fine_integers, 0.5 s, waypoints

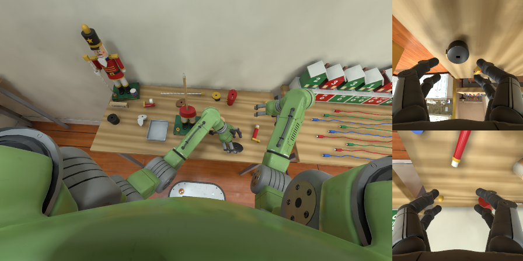R 535 -323 147, 39 2 -92, -5 100 0, 70, tips 18 -43 147, 18 43 147, -18 43 147, -18 -43 146. L 381 -183 61, -14 -60 -79, 97 -24 0, 72, tips 19 44 146, 18 -44 147, -18 -43 147, -18 44 147. Base. Camera 94 4 797, 43 3 -90, 8 -100 0
53514,-32308,14727,-704,27390,193,7006,1848,-4307,14682,1842,4299,14698,-1842,4278,14668,-1842,-4286,14647,38134,-18280,6137,20748,16323,-7151,7165,1864,4365,14637,1842,-4400,14688,-1842,-4348,14696,-1842,4361,14694,0,0,0

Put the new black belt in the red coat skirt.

53593,-32297,14643,-711,27393,183,7026,1848,-4323,14682,1842,4369,14704,-1842,4284,14669,-1842,-4291,14652,37817,-19722,4066,20744,16323,-7156,7222,1863,4378,14637,1842,-4455,14674,-1842,-4373,14697,-1842,4388,14695,0,3,1
